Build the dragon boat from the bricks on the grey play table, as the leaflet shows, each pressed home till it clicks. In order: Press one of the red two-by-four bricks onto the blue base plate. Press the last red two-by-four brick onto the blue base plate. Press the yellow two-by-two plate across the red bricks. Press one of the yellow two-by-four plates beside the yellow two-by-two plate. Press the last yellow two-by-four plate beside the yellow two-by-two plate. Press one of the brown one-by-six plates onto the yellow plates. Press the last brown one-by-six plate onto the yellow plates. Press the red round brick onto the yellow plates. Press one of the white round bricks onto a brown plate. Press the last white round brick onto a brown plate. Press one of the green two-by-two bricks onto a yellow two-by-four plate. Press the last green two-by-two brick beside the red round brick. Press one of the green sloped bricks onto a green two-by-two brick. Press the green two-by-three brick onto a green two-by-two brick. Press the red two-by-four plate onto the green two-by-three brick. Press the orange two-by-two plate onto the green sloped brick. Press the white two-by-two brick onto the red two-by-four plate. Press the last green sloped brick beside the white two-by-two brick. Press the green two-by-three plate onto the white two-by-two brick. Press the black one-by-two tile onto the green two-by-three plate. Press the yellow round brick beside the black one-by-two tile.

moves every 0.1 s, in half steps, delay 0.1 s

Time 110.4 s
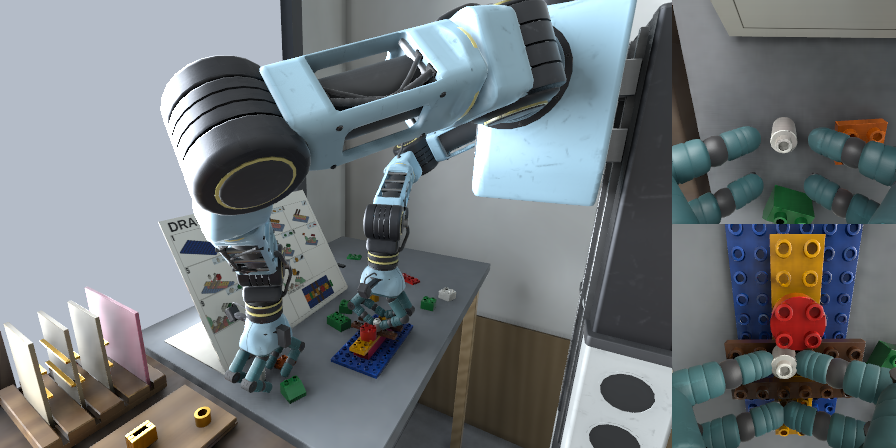C515 R522596405500600500414500551010t519487609i519513609m481506606r481493606e551514471 L470606376500600500554500584028t519522609i519478609m481478609r481522609e481501318

R499504498m500500499r500500499
R500508500
R502508499
R503508500
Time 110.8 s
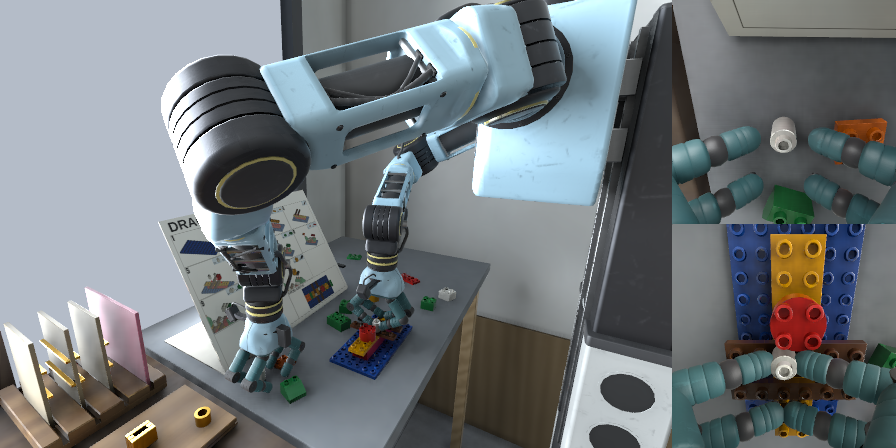C515 R521597405500600500414500551010t519487609i519513609m481507606r481492605e551515470 L470606376500600500554500584028t519522609i519478609m481478609r481522609e481501318

R503504500t500506497i500492495m500498499r500502499
R501496502i500491495
R501492502t500506497r500503499
Rm500498499
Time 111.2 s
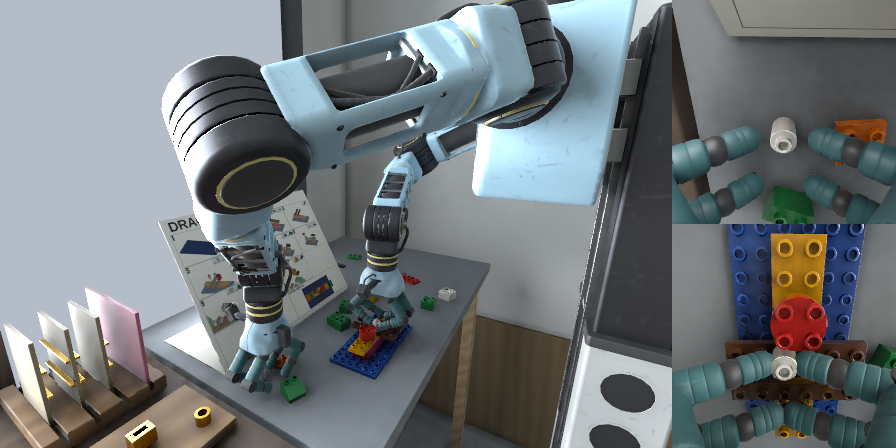C515 R521596405500600500414500551010t519487609i519513608m481506605r481493605e551515470 L470606376500600500554500584028t519522609i519478609m481478609r481522609e481501318

R503494500t500506496r500502499
hold
hold
Rt500505497i500492495m500499500r500500499
hold
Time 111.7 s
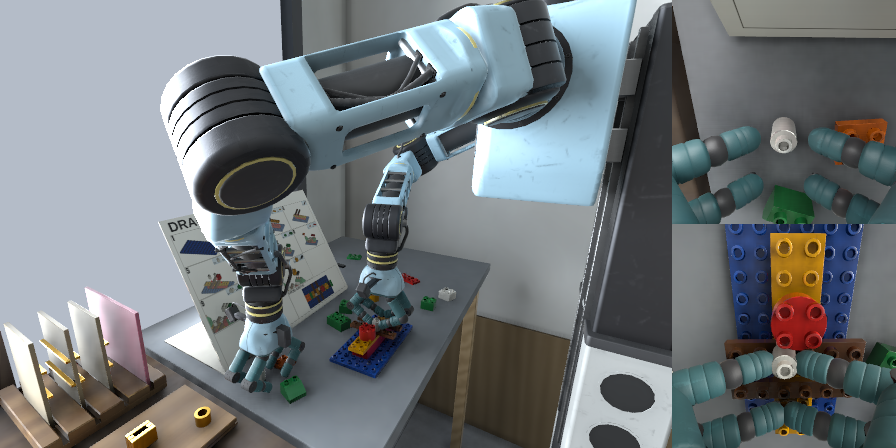C515 R521596405500600500414500551010t519487609i519514609m481506606r481493605e550514471 L470606376500600500554500584028t519522609i519478609m481478609r481522609e481501318

R500504500r500500499
R500508500r500501500
R501510502
R503510500
R503510500
